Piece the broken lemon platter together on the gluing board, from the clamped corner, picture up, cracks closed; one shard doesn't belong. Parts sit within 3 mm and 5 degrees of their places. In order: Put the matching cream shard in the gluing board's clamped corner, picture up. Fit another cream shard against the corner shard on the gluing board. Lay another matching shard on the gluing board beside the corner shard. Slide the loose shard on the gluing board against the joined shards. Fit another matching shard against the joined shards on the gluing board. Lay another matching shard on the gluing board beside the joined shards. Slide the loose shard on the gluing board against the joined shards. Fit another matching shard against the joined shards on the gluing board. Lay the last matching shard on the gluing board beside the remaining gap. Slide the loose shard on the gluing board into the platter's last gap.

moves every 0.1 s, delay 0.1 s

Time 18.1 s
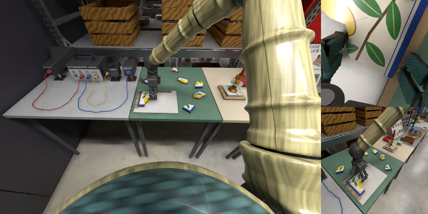C548 R489636407501600501502499600090e558498349

R508478501
R517476505
R531482511499499500500
R545491518
R553498521500499500503e542507499
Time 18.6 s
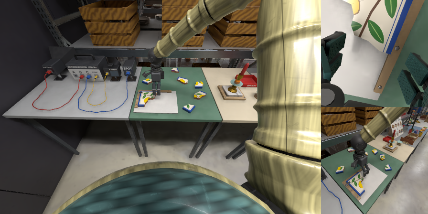C547 R498626409501600501501499600090e567493345

R555500521
R556500521
R554500521499500500500
R554500521499499500500
R555500521e536513496
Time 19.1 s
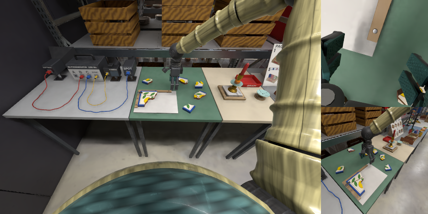C547 R528625421500600500500500600093e589498344

R555500521e534513496
R555499521e531513496
R554499522500499500500
R553501521
R547505518
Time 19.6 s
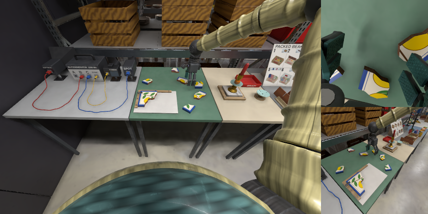C548 R558626433499600500498500600093e607506342

R534510513501500499500
R519509508
R506504503
hold
R499499499
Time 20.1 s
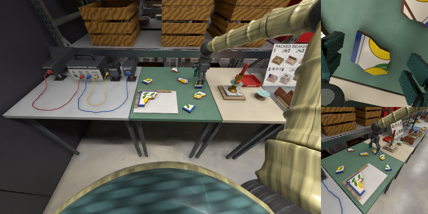C548 R575629439500600500498500600093e614512342

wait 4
R499499500
hold
R499499499
hold
R499502500
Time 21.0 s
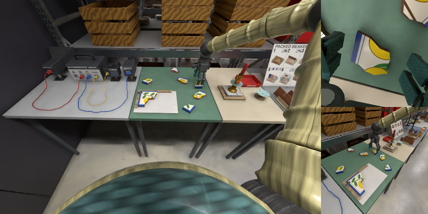C548 R575629439500600500498500600093e613511342

R500514499
R501525498e502513507
R501523499
R501514500500500500463
R500505499
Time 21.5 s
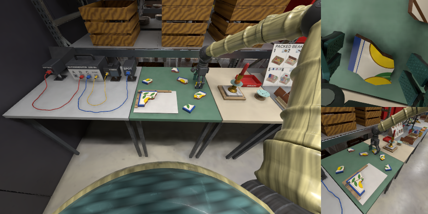C548 R575637439500600500498500600093e613515344

hold
R499499500
hold
hold
R499497500
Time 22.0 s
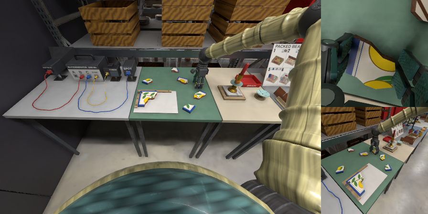C548 R575639439500600500498500600071e613516345

R499487499
R497476498
R485470490
R470471480
R458481473e487477491
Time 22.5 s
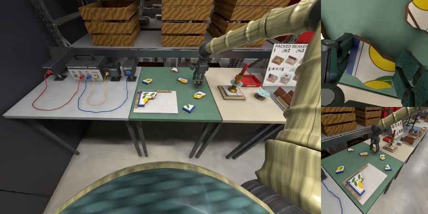C548 R570629436500600500498500600071e613511342

R452493470499501500500e483482496
R451499468e479483498
R450500468e476482499
R450499467e474483499
R450499468500501500500e473484500
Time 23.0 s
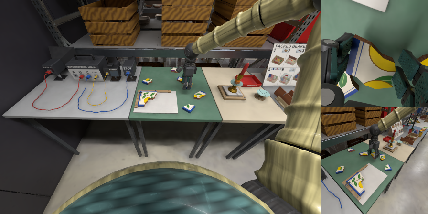C548 R544626419500600500499500600071e602499339

R450500468
R451499468
R450499468
R450499468
R450500468e466490499
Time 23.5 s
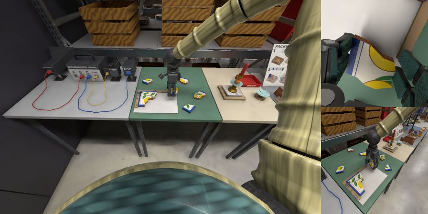C547 R516626401500600500500500600071e584490339

R451500468500501501500
R452500469
R455501471
R466507478499500500500
R478512486
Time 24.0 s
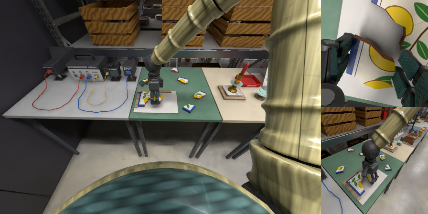C547 R491627384500600501501499600071e563484337

R490509494
hold
hold
hold
hold
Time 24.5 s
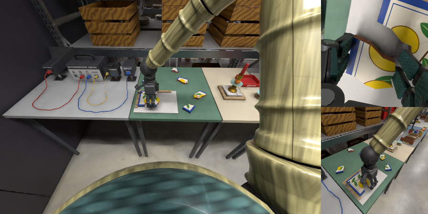C547 R487630382500600500501500600071e557485338

hold
R501500500
hold
hold
hold
R499510500500501499500
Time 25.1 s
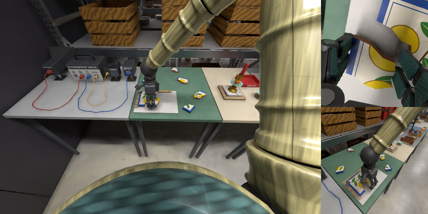C548 R487630382500600500501500600071e557485338

R498519501e490510510
R498516501
R500508500500500500510
R500502499500500500507
hold
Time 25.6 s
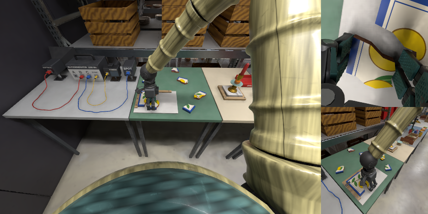C547 R487636382501600500502500600078e554488341

hold
R501499499501500500500
R504493496508500500500
R507489493514500500500
R505490489515500500500e462468462
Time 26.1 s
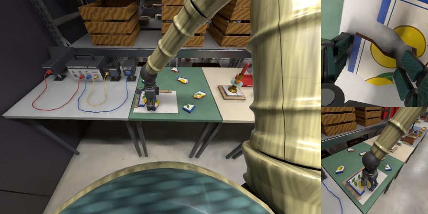C548 R487635381500600507502493600078e551485337

R501497489513500500500e457477466
R500501490511501499500e449483466
R500501490511501499500e437485459
R500499490508500500460e445490464
R500499494504499500460e473496481
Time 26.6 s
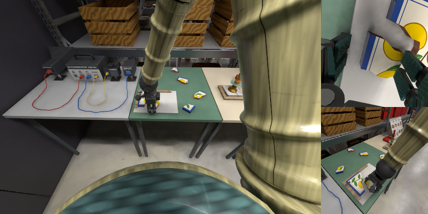C547 R488633376501595530503470595078e525472317

R501501500501500500460e494500496
R501501502500500500463e501501501
Re501500501
hold
hold
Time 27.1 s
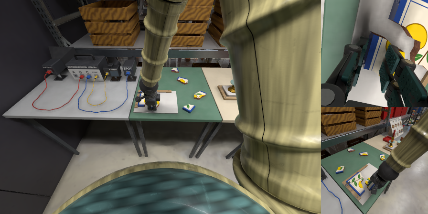C547 R489633375501595532502468595030e518471312

hold
R499500501497500500500e518502512
R499501503493500500500e546507531
R501503505489500500500e558513539
R500503506490500500500e545515532
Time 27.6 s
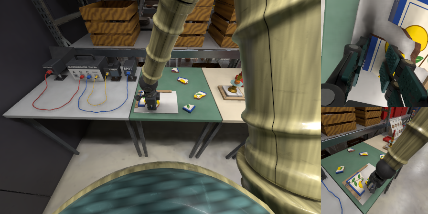C547 R489634376501597525502475597030e527472319

R495502506495500500500e518510516
R490502507e497506507
R490502507e493505505
R492503507e495505505
Re497504503
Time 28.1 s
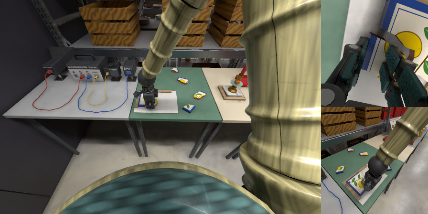C547 R485634380501598519502481598030e537477328

hold
hold
R495502504499499500500
R491502507
R492503507500499500500
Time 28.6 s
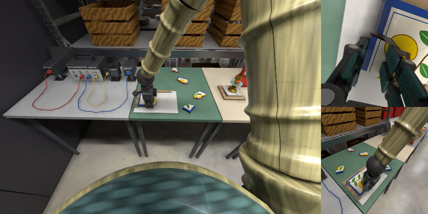C547 R483634381500598518502482598030e537478329

R495503504
hold
hold
hold
R499502502500500500513
hold
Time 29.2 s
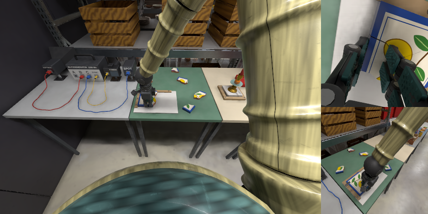C547 R482634382501598518501482598030e536479330

hold
hold
R500496500
R500487500
R507479501500501500500
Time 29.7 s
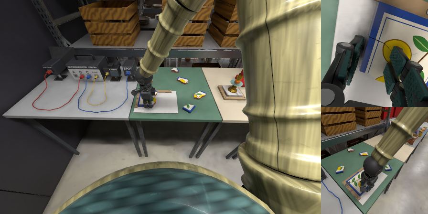C548 R482634383501598518501482598044e537479330

R520476504499503500500
R536483509498505500500
R552493513497509500500
R560500514496511500540
R561501514496512500540
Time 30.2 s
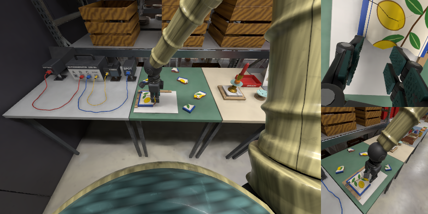C548 R497624386502599516510484598043e554475327

R562501515497513501540e548505501
R562501515497513501540e549507500
R562501514496513500526e545508498
R561500515496513500500e543509496
R560500516497513501500e543510495
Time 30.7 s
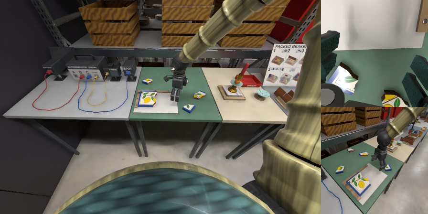C548 R531625394502600508533492594108e581478328

R561500515497512501500e541511495
R561500515497512501500e539512494
R560501515498511501500e538513493
R551505513498508500500e531513496
R538510510499504500500
